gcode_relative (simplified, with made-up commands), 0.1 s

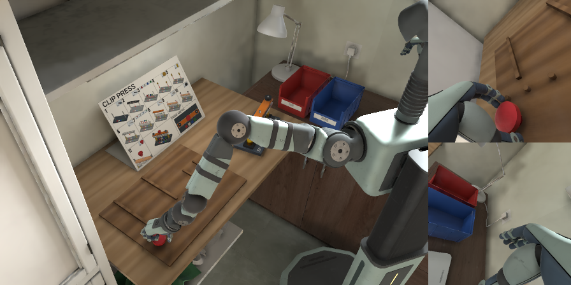R 428 -348 318, 0 0 -100, 100 0 0, 81, tips 13 -10 103, 18 89 104, 3 90 105, -11 90 102. L 121 730 39, 0 0 -100, -48 -88 0, 52, tips 12 -7 104, 20 -72 105, 6 -72 105, -9 -34 55. Base. Camera -574 757 1091, 70 -21 -69, -30 -95 0

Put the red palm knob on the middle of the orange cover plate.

T2 G91 G1 X0.0 Y0.0 Z0.0 A0.0 B0.0 C0.0 S42.4
T2 M100 (thumb) 0.0 -2.0 0.0
T2 M100 (index) 0.0 1.0 0.0
T2 M100 (middle) 0.0 1.1 0.0
